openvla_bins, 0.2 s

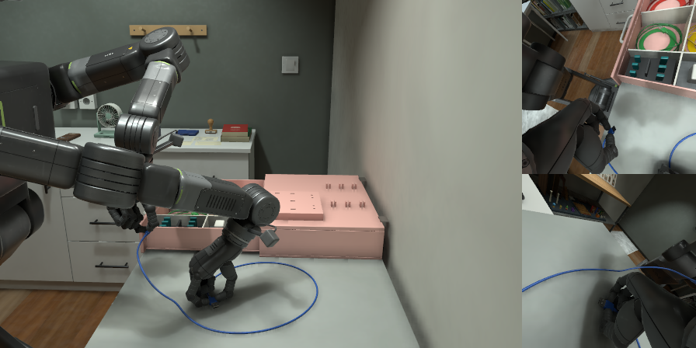R -100 262 908, -2 95 30, -91 11 -39, 3, tips 18 33 106, 20 60 107, 6 43 67, -10 40 60, -21 40 54. L -238 127 944, 32 95 4, 71 -21 -67, 1, tips 18 -35 107, 19 -57 108, 7 -45 62, -10 -43 56, -22 -42 51. Base. Camera 1324, 0 -95 -31

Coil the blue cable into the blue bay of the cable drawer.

128 122 126 128 128 128 0 128 128 128 128 128 128 128 128 126 129 129 127 128 128 127 128 128 128 128 128 128 1 128 128 128 128 128 128 128 128 128 128 128 128 128 128 128 128 128 128
